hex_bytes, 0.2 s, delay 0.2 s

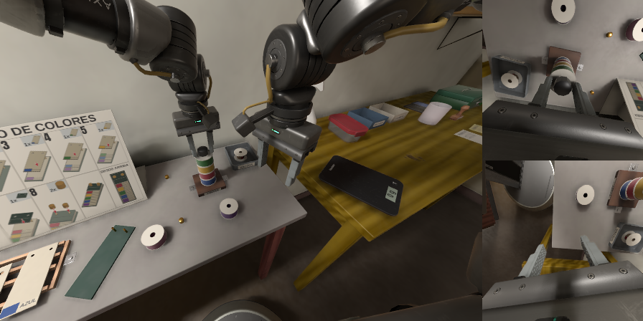R 76 247 251, 0 100 0, -67 0 74, 67. L -116 296 385, 0 100 0, -93 0 -38, 40. Base. Camera 447, 0 66 75, 100 0 0

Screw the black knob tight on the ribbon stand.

8008008008008008006418008008007FE7FF2D6969800800800
